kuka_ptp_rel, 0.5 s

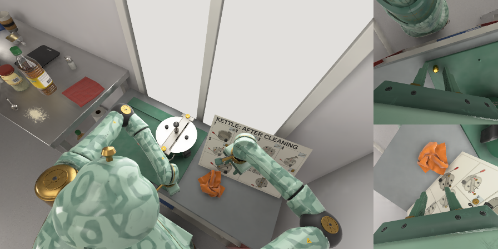R joints 98 39 -95 107 120 -103 128, 472 -164 169, 1 0 -100, 48 88 0, 44. L joints 89 15 -118 122 88 -83 107, 294 45 22, 0 0 -100, 50 87 0, 37. Torso joints 307. Base. Camera 120 -118 966, 47 24 -85, 50 -87 2

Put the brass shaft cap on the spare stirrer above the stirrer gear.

L: PTP_REL {A1 -0.06, A2 -0.10, A3 0.02, A4 -0.23, A5 0.07, A6 0.05, A7 -0.13}
L: GRIP(0.0)
